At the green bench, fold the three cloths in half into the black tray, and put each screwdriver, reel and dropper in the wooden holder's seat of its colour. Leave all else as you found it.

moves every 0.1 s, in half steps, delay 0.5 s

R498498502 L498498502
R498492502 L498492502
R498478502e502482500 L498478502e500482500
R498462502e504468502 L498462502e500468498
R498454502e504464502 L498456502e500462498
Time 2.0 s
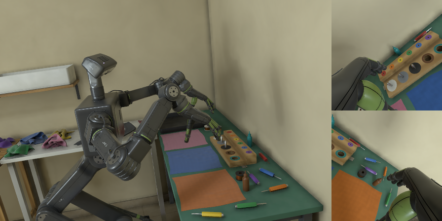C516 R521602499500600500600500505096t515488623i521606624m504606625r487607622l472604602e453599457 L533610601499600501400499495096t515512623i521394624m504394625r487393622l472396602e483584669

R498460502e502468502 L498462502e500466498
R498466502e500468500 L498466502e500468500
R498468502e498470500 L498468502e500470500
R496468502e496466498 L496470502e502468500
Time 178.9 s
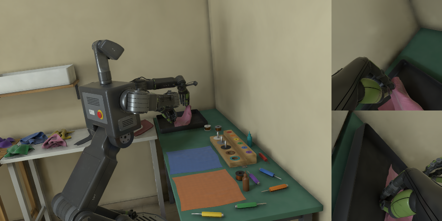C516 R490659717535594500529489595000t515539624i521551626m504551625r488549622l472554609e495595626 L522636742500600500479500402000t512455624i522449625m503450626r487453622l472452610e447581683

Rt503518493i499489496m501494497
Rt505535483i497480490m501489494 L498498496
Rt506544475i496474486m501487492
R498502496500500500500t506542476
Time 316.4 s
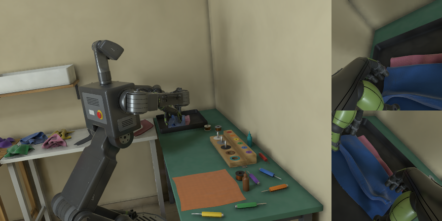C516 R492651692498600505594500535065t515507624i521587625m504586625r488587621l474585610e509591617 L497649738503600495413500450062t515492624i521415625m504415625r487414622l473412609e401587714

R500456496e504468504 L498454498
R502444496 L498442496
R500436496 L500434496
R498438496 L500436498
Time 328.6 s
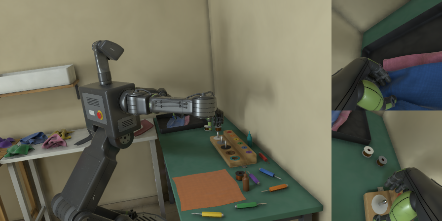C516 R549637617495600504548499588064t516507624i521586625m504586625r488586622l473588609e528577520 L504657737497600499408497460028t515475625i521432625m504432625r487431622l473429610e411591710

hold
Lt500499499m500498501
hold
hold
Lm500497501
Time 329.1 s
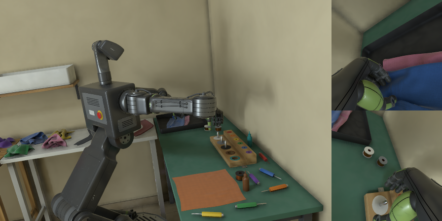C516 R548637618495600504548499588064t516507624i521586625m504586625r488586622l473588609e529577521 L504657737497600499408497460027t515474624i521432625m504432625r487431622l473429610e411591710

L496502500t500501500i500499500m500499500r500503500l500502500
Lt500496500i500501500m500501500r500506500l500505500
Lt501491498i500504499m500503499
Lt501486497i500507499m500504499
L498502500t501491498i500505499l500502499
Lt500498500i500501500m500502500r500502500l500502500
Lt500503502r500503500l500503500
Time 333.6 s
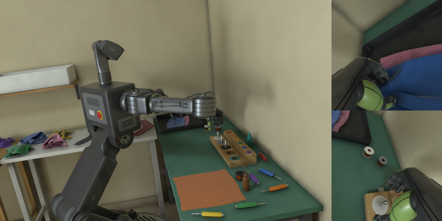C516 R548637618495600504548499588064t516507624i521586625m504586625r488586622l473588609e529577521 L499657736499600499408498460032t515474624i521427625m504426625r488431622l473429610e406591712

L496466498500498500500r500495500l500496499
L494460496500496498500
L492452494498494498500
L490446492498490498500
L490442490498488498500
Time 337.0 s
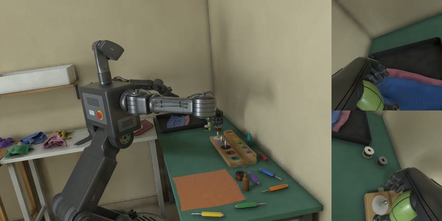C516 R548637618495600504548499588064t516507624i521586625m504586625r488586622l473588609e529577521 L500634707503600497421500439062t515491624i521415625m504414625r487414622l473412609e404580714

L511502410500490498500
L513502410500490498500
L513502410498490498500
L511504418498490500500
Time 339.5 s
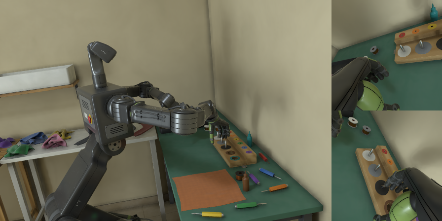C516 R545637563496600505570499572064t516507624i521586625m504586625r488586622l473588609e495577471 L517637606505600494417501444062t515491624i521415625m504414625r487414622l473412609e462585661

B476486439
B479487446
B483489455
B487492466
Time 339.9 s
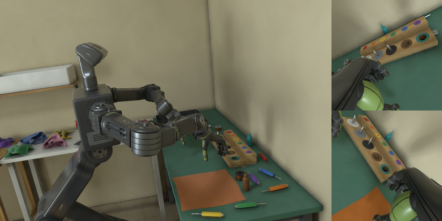C516 R532637524497600506583499556064t516507624i521586625m504586625r488586622l473588609e470577447 L514637572504600494408501462062t515491624i521415625m504414625r487414622l473412609e470585640

B491494477
B496497489
hold
hold
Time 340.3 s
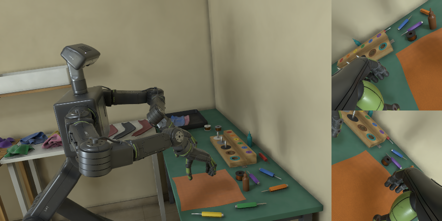C516 R513637491498600507592499539064t516507624i521586625m504586625r488586622l473588609e437577427 L504637541502600493402501481062t515491624i521415625m504414625r487414622l473412609e475585616

hold
hold
hold
hold
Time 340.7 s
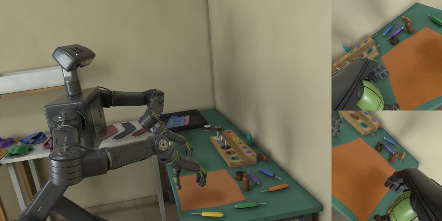C516 R504637478499600507595499532064t516507624i521586625m504586625r488586622l473588609e423577421 L499637529502600493401501488062t515491624i521415625m504414625r487414622l473412609e475585607

hold
hold
R498504502 L498506502
R496514502 L496514502
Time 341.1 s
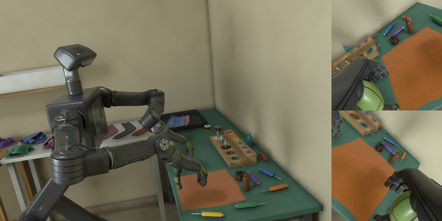C516 R504637479499600506595499532064t516507624i521586625m504586625r488586622l473588609e424577421 L500637530502600493401501488062t515491624i521415625m504414625r487414622l473412609e476585607

R494528504 L496528502
R494540506 L496542502
R494550506 L496550502500500498500
R494550506 L496550502
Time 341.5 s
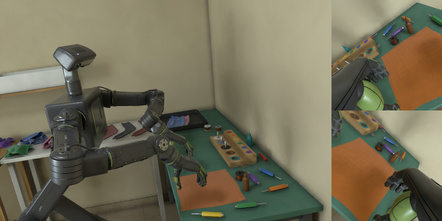C516 R504637479499600507595499532064t516507624i521586625m504586625r488586622l473588609e424577421 L499637530502600493401501488062t515491624i521415625m504414625r487414622l473412609e476585607

R494544504 L496546502
R496538504500498500500 L496538502
R496530502 L496530502
R498522502 L498522502
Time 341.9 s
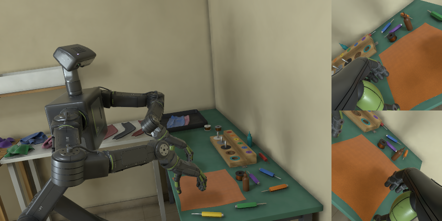C516 R504643479499600507595499532064t516507624i521586625m504586625r488586622l473588609e424579421 L499644530502600493401501488062t515491624i521415625m504414625r487414622l473412609e475589607

R498514502 L498514502
R498508502 L498508502
hold
hold
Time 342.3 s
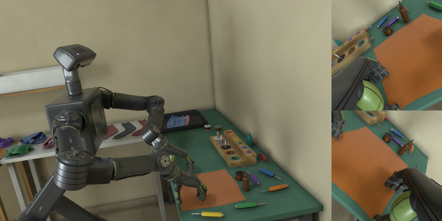C516 R503654480498600507595499532064t516507624i521586625m504586625r488586622l473588609e426582422 L498655530502600493401502488062t515491624i521415625m504414625r487414622l473412609e474595606

L500498502
hold
hold
hold
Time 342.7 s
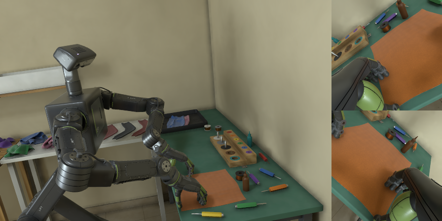C516 R503658480498600507595499532064t516507624i521586625m504586625r488586622l473588609e427583423 L498658530502600493401502488062t515491624i521415625m504414625r487414622l473412609e473596606

R498498502 L498498502
R498502502 L498502502
R498506502 L498506502
R498506502 L498506500
R496506502 L498506500
hold
R498508502
Rt499500500 Lm500500501
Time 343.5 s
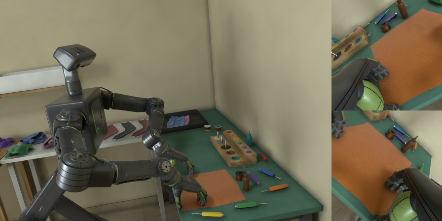C516 R503658480499600507595499532063t516507624i521586625m504586625r488586622l473588609e427584423 L498659530503600493401502488062t515491624i521415625m504414625r487414622l473412609e473596606

Rt499501500 Lt501500501
Rm500502501
R496506500t499502500
Rm501502502
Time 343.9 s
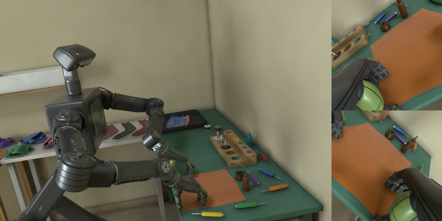C516 R503658480499600507595498532063t515507624i521586625m504585625r488586622l473588609e427584423 L499659530503600493401502488062t514492624i521415625m504415625r487414622l473412609e473596605

Rm501502502 Lt502501500
R496506502
R496508502500500502500m500503501
Rt501500500m500503501
hold
R496506502t501505500i500495500m500496500r500495500l500496500 Lt501496500i500505500m500505500r500505500l500506500
R496506502500500502500m500495500
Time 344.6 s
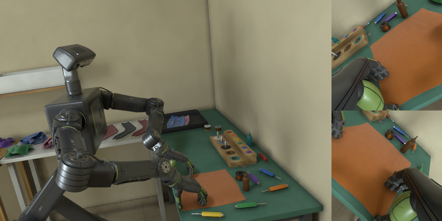C516 R503658480500600507595498532062t515508624i521586625m504585625r488586622l473588609e427584423 L499659530503600493401502488061t514492625i521415625m504415625r487414622l473412609e473596605

Rt500505500i500495500r500495500l500496500 Li500505500r500505500l500505500
Rt500505500i500495500m500495500r500495500l500496500 L498504502i500505500m500505500r500505500l500505500
Ri500495500m500495500r500495500 Li500505500m500505500r500505500l500505500
Rt500505500i500495500m500499500r500495500l500497500 Lt501500500i500505500m500501500r500505500l500505500
Rt500505500i500495500r500495500l500497500 Li500505500r500505500l500505500
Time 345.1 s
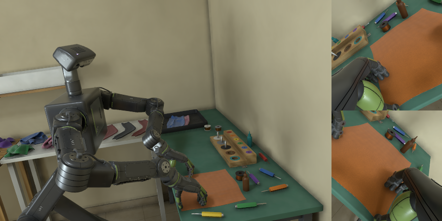C516 R503658480500600507595498532059t515510624i521583625m504585625r488583622l473585610e427584423 L499659530503600493401502488060t514492625i521418625m504415625r488417622l473416609e473596605

Rt500505500i500495500r500495500l500497500 Li500504500r500506500l500505500
Rt500501500i500495500m500500501r500495500l500497500 Li500504500r500506500l500505500
Ri500495500r500495500l500497500 L496506500i500504500r500506500l500505500
Ri500495500r500495500l500497500 Li500504500r500506500l500505500
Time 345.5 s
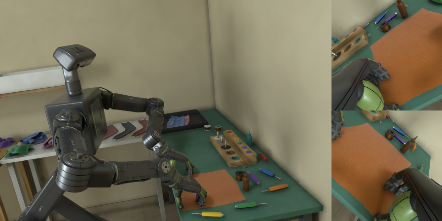C516 R503658480500600507595498532054t515511624i521577625m504583625r488577622l473581610e427584423 L499659530503600493401502488056t515491625i521424625m504417625r488423622l473423609e473596605

Ri500495500r500495500l500496500 L496504502i500504500r500506500l500505500
Ri500495500r500495500l500496500 Li500504500r500506500l500505500
Ri500495500r500495500l500496500 Li500504500r500506500l500505500
Ri500495500r500494500l500496500 Li500504500r500506500l500505500
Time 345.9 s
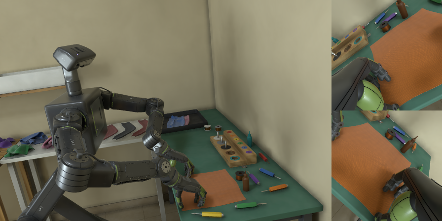C516 R503658480500600507595498532050t515512624i521570625m504584625r488571622l473577609e427584423 L499659530503600493401502488053t515491624i521430625m504417625r488431622l473429609e473596605

Ri500495500r500494500l500495500 Li500504500r500506500l500505500
Ri500495500r500494500l500495500 L496506500i500505500r500506500l500505500
Ri500495500r500494500l500495500 Li500505500r500506499l500505500
Ri500494500r500494500l500494500 Li500505500r500506499l500505500
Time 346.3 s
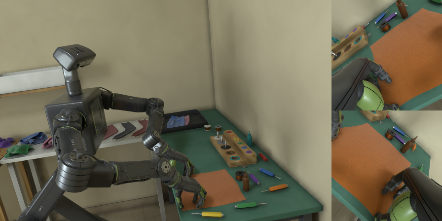C516 R503658480500600507595498532047t515511624i521564625m504584625r488564622l473572609e427584423 L499659530503600493401502488050t515491624i521435625m504416625r488438622l472436609e473596605

Ri500494500r500494500l500494500 L496504502i500505500r500506500l500505500
Ri500494499r500494500l500494500 Li500505500l500505500
Ri500494499r500495499l500494500 Li500505500l500505500
Rt501513499i500495498m500497499r500512499l500504500 Li500505500
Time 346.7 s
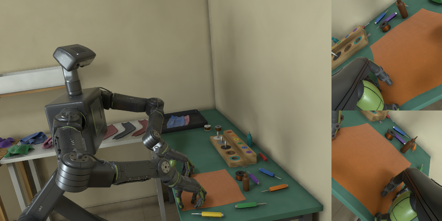C516 R503658480500600507595498532044t515512624i521558626m504584625r488557622l473566610e427584423 L499659530503600493401502488048t514491624i521441625m504416625r487446622l472442609e473596605

Rt502529495i499489495m500493499r500513500 L498506500t500501500i500506499
R496504502t504543487i498482491m500487498r500510500l500504500 Lt501485499m500503500r500485500l500491500
Rt504539485i498482491m500485498r500501500l500499500 L496504502t502468495i499511495m500507499r500486500l501486500
R496504500i498483491m500487498r500496500l500495500 Lt504453487i498518491m500512498
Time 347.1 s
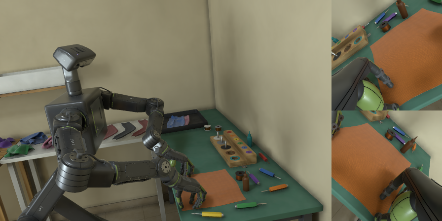C516 R503658480500600507595498532040t515512624i521550625m504584625r488549622l472558610e427584423 L499659530503600493401502488044t515491624i521447626m504416625r487453622l472449609e473596605

Rt505526488m500489498r500493500l500493500 Lt504460484i498519489m500516497r500501500l500497500
Rt507526488m500491499r500493500l500493500 Lt504471487m500514498r500505500l500503500
Rt508524488m500492499r500494500l500494499 Lt505474488m500511499r500506500l500506500
Rt508518491m500494499r500495500l501496499 Lt507475488m500506499r500507499l500506500
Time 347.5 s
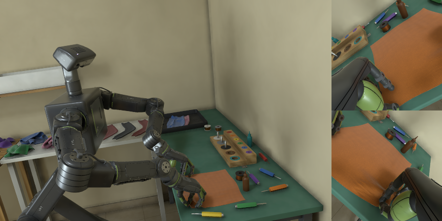C516 R503658480500600507595498532009t515536621i520543623m504576624r487560621l472562610e427584423 L499659530503600493401502488036t515486624i521454624m504417625r487445622l472446609e473596605

Rt508518491m500494499r500496500l501497500 Lt508479490m500506499r500507499l500506500
Li498513492r500506500l500505500
Rt508519490r500498500l500498500
Rm500494498 Lt508483491m500504499r500504500l500503500
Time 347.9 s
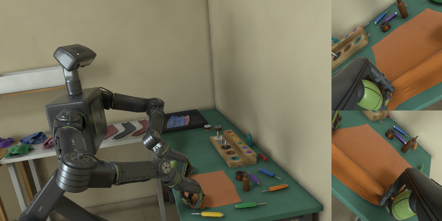C516 R503659480500600507595498532000t511548617i520538621m504565623r487553622l472554610e427584423 L499659530503600493401502488000t512458619i520457623m504433622r487442622l472441609e473596605

R498492502r500499500 L496492500t508483491
R498478502l500499500 L498480500
R502460502 L502460502t508482490m501505499r501502499
R504448502 L504450504500500500500l500501500
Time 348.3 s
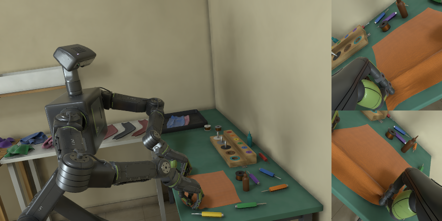C516 R503659480500600507595498532000t511549617i520539621m504563623r487548622l473551609e427584423 L499659530503600493401502488000t511450617i520461621m504438622r487449622l472448610e473596605

R502458504 L504460502
R500482502
L498496502
L498498502
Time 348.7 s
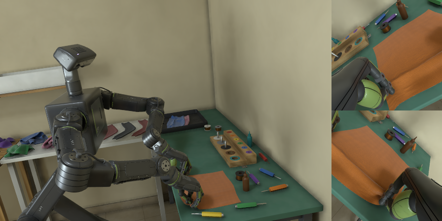C516 R503656480499600507595499532000t511550617i520539621m504562623r487547621l472549609e426583423 L499657530503600493401502488000t511450617i520461621m504438623r487452622l472450610e474595605

hold
hold
hold
L500498502
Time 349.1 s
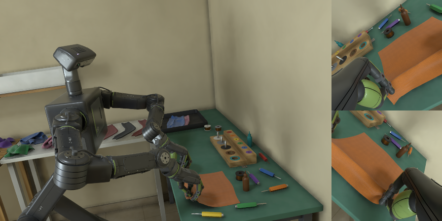C516 R504650480499600507595499532000t511550617i520539621m504562623r487547621l472549609e425581422 L500650530502600493401502488000t511449617i520461621m504438623r488453621l472451610e475591606

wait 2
R504476504 L502476504
R508454504 L508454504
R510444504 L510446504
R510444504 L510446504
